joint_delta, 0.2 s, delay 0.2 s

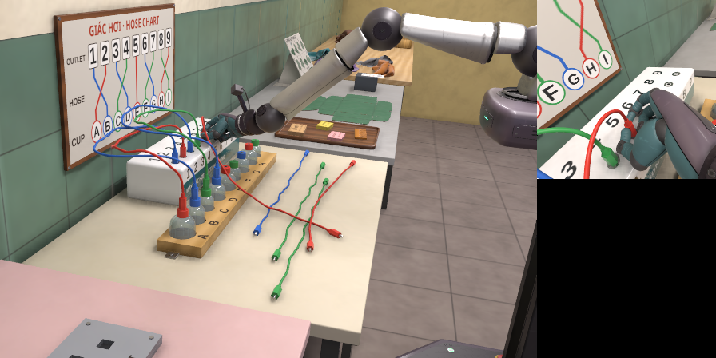R joints -1 87 1 47 54 -30 24, 875 -43 113, 80 23 -56, 33 -94 8, 2, tips 18 35 105, 18 60 107, 6 45 63, -10 43 56, -22 42 51. Torso joints 794. Base. Camera 368 1385 566, 19 -92 -35, -97 -23 6

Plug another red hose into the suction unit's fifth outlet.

R500500500499501500499514t500490501i499509500m500499506r500497507l501498505 B500500500
